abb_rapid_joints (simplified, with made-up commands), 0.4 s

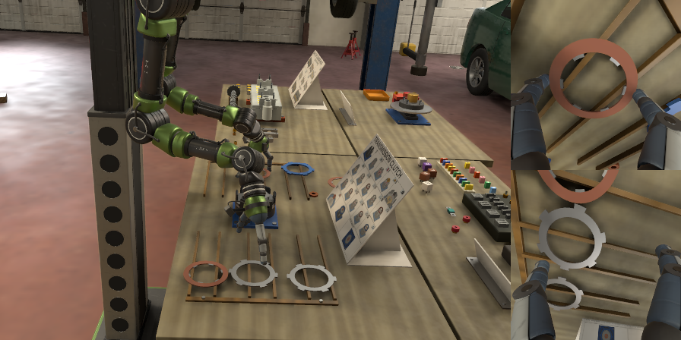R joints 29 -17 107 -29 -61 -131, 342 -419 893, 0 -1 -100, -35 94 0, 126, tips 0 -78 144, 12 88 140, -12 104 128. L joints -13 -21 101 -36 -57 -116, 365 212 839, 0 0 -100, 80 61 0, 126, tips 0 63 145, 12 -70 146, -12 -104 128. Torso joints 781. Base. Camera 293 -1649 1650, 3 92 -40, 100 -1 5
T_ROB_R: MoveAbsJ [28.8,-16.7,106.8,-29.1,-61.0,-131.4], v10, fine, tool0;
T_ROB_R: g_MoveTo 126.1;
T_ROB_R: Set_thumb [0.0,-78.4,143.9];
T_ROB_R: Set_index [11.5,87.5,139.9];
T_ROB_R: Set_middle [-11.5,103.6,128.2];
T_ROB_L: MoveAbsJ [-12.7,-20.6,100.7,-35.9,-57.3,-116.3], v10, fine, tool0;
T_ROB_L: g_MoveTo 126.1;
T_ROB_L: Set_thumb [0.0,62.9,145.2];
T_ROB_L: Set_index [11.5,-70.5,146.1];
T_ROB_L: Set_middle [-11.5,-103.8,128.1];
Set_torso [780.8];
Set_base [0.0,0.0,0.0];

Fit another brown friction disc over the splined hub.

T_ROB_R: Set_thumb [0.0,-78.2,144.1];
T_ROB_R: Set_index [11.5,87.9,139.2];
T_ROB_R: Set_middle [-11.5,103.8,128.0];
T_ROB_L: g_MoveTo 118.0;
T_ROB_L: Set_thumb [0.0,58.8,146.5];
T_ROB_L: Set_index [11.5,-57.3,148.0];
T_ROB_L: Set_middle [-11.5,-103.9,127.6];
Set_base [0.0,-0.1,0.0];
